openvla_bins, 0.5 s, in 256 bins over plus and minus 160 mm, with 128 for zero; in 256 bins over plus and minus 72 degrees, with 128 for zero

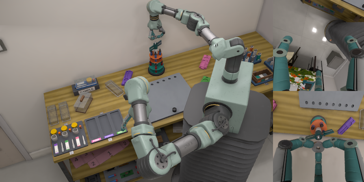R 128 -367 1874, 8 68 73, -99 -2 13, 26, tips 0 -22 131, 18 10 131, -18 10 132. L 23 149 1184, 8 68 73, 36 -70 61, 142, tips 0 82 147, 71 -41 147, -71 -41 147. Base. Camera 1429, -8 -68 -73

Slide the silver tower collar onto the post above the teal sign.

129 137 137 128 128 128 20 128 128 128 129 127 128 128 128 128 128 128 128 128 128 128 255 128 128 128 128 128 128 128 128 128 128 128 128
